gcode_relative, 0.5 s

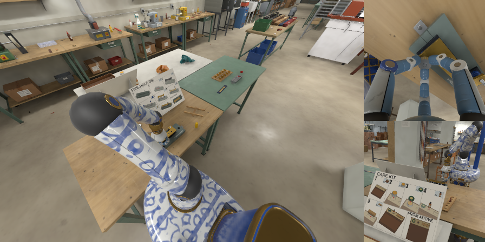R 357 -105 69, 0 0 -100, 28 -96 0, 17, tips 0 -16 146, 15 9 146, -14 9 146. Base. Camera -8 94 759, 44 -48 -76, -74 -68 0

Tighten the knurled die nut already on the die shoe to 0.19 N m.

G91 G1 X0.1 Y-0.2 Z-0.1 A0.2 B-0.1 C-59.2 S14.3
M100 (index) -0.2 -0.3 1.5
